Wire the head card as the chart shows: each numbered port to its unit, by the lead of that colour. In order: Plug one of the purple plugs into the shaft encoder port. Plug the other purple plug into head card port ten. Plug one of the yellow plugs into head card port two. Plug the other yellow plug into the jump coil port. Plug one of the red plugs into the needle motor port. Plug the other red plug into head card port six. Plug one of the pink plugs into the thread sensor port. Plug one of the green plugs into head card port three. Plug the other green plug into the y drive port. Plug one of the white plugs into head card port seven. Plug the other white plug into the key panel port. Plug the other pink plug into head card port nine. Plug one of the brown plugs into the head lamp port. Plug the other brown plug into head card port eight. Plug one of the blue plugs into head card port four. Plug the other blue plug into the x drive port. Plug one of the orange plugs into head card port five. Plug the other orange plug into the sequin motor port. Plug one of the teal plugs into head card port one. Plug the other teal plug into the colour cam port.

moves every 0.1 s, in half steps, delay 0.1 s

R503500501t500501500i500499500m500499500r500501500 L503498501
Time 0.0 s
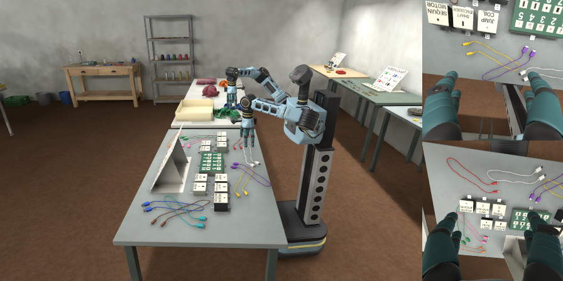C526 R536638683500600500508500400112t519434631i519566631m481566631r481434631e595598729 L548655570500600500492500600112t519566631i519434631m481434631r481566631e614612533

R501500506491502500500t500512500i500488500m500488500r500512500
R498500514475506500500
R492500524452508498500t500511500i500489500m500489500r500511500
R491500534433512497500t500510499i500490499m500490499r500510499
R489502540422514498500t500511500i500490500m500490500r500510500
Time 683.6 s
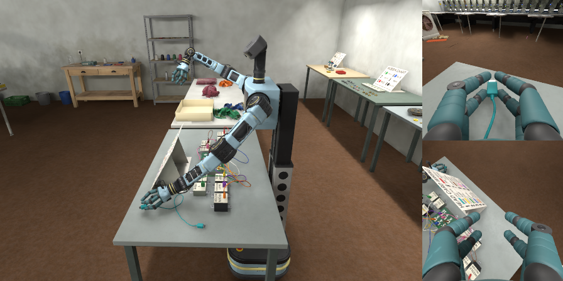C526 R442600697458583462433500574040t519472631i519528631m481528631r481472631e532591719 L414710508410535472471500596004t519510631i519490631m481484633r481515633e514636503

Lm500514496r500487495
Lm500515495r500486494
Lm500516494r500485494
Lm500516493r500484493
Lm500517493r500483493
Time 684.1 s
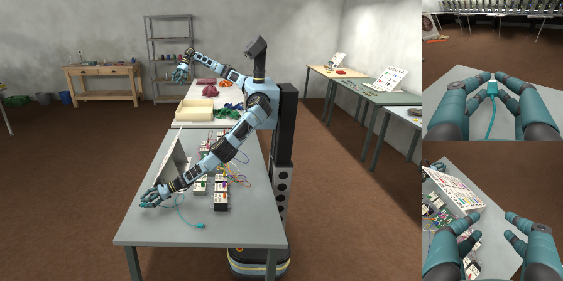C526 R442600697458583462433500574040t519472631i519528631m481528631r481472631e532591719 L414708508410535473471500596004t519510631i519490631m481484633r481515633e514635502

L504480498501506502500m500518492r500483492
L506454495499512503500m500519492r500482492
L511418487500520504500m500520491r500481491e523444436
L516388483499528507500m500520491r500480491e537424420
L520370478499532507500m500521490r500479490
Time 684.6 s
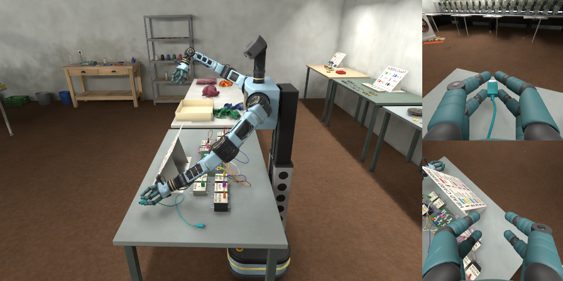C526 R442600697458583462433500574040t519472631i519528631m481528631r481472631e532591719 L415702508409534477476500597004t519510631i519490631m481485633r481515633e516631497

L525362475499532507500m500522490
L533364472499530507500m500522489r500478489
L541364467499528507500m500523489r500477489
L550368462501524506500m500524488r500476488
L557372459501522506500m500524488r500475488
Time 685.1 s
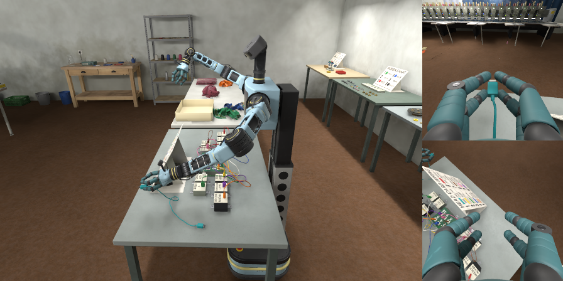C526 R442600696458583462433500574040t519472631i519528631m481528631r481472631e532591719 L420676503405530496496500600004t519510631i519490631m481485632r481515632e530615480

L561374457500518504500m500525487r500474487
L562374459500518504500
L563374460500518504500m500526486r500473486
L564374467502518504500m500527486r500472486
L562372476501518502500r500471485
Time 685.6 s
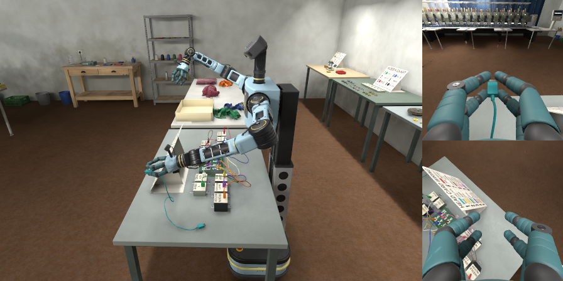C526 R442600696458583462433500574040t519472631i519528631m481528631r481472631e532591718 L432650495404527509509500600004t519510631i519490631m481485632r481515632e552603473

L562370490501516502500m500528486
L560368502501516502500m500529485r500470484
L560366511500516500500m500529484
L558366517500516500500m500530484r500469483e569448520
L559368519500516500500m500531483r500468482e568462523
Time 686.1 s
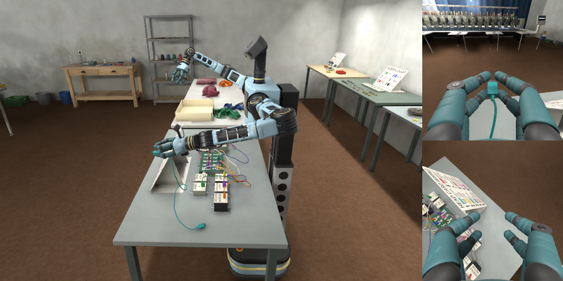C526 R442600696458583462433500574040t519472631i519528631m481528631r481472631e532591718 L444625493405526519520500598004t519510631i519490631m481485632r481515632e570590474

L559370519500516500500r500467482
L560372516500516500500m500532482r500467481e560492520
L558368515501516502500r500466481e550500517
L553366511502514504500m500533481r500465480e538508512
L547364503502510508500m500534481e524510508
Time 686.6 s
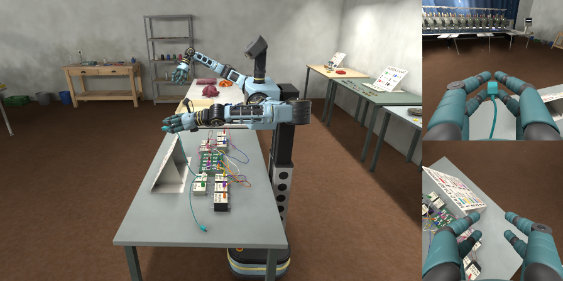C526 R442600696458583462433500574040t519472631i519528631m481528631r481472631e532591718 L456598497408527529530500595004t519510631i519490631m481485632r481515632e583584479

L537362494504506512500m500534480r500464479e508520498
L527360486507504517500m500535480
L519360481508502520500r500463478
L515362476509500522500m500536479
L515362476510498524500r500462477
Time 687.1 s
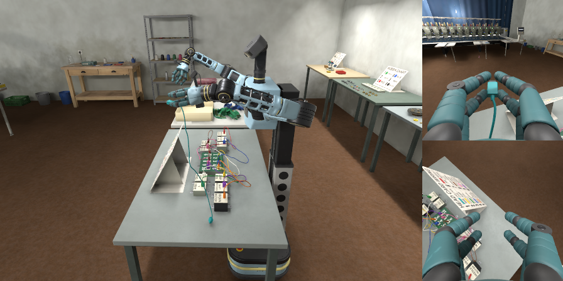C526 R442600696458583462433500574040t519472631i519528631m481528631r481472631e532591718 L463570496408519534535500594004t519510631i519490631m481485632r481515632e585587479

L515360476509498525500m500537478r500461477
L515360476509498525500m500538477r500461476
L515360476509498525500
L514364475509498525500m500539476
L513378477509498522500r500461475e456482494
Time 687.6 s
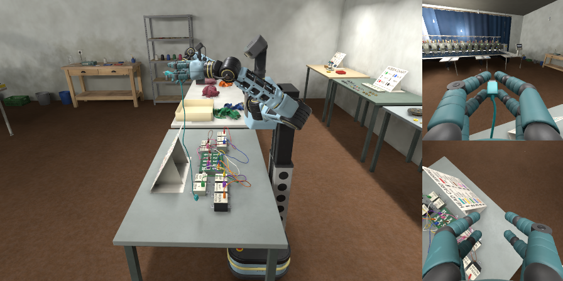C526 R442600696458583462433500574040t519472631i519528631m481528631r481472631e532591719 L465542491406502534534500594004t519510631i519490631m481485632r481515632e578586477

L510400481507498519500e462478497
L508432489
L506462495
hold
Lm500539475
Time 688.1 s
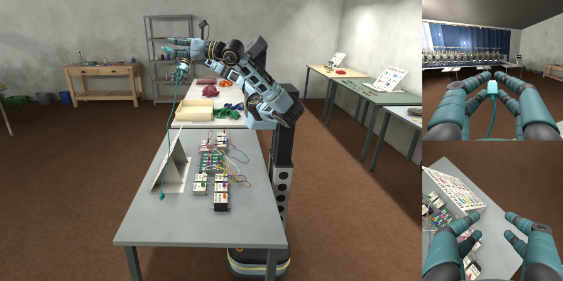C526 R442600696458583462433500574040t519472631i519528631m481528631r481472631e532591718 L467523488406491533533500594004t519510631i519490631m481485632r481515632e572583476

hold
L503500501501500502500
hold
hold
hold
